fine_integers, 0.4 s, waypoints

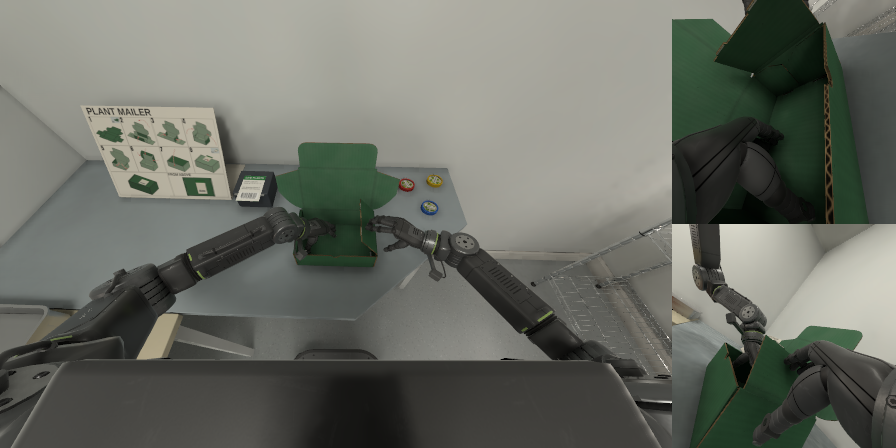R 436 -118 98, 22 71 -67, 34 59 73, 81, tips 13 -8 104, 17 88 105, 3 87 105, -10 87 103, -23 85 87. L 472 48 13, 2 -1 -100, -59 81 -3, 81, tips 13 9 102, 18 -89 104, 4 -90 105, -11 -90 102, -23 -88 86. Base. Head 0 56. Camera 120 0 638, 56 0 -83, 0 -100 0
43611,-11800,9826,6322,27409,12440,8060,1271,-815,10401,1744,8781,10466,333,8683,10506,-1037,8748,10259,-2293,8522,8722,47190,4779,1300,-9626,29702,-334,8060,1311,857,10249,1756,-8872,10436,351,-8993,10516,-1075,-9050,10235,-2307,-8807,8557,0,0,0,14,9771

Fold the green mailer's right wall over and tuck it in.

44369,-8994,8276,4365,28920,9767,4380,1380,2335,10561,1684,6845,10658,332,7642,10526,-1036,7999,10260,-2283,8052,8959,47129,4815,400,-9669,29840,-45,8060,1297,660,10278,1752,-8880,10432,251,-9086,10622,-1041,-8963,10239,-2303,-8719,8586,2,4,4,21,9769
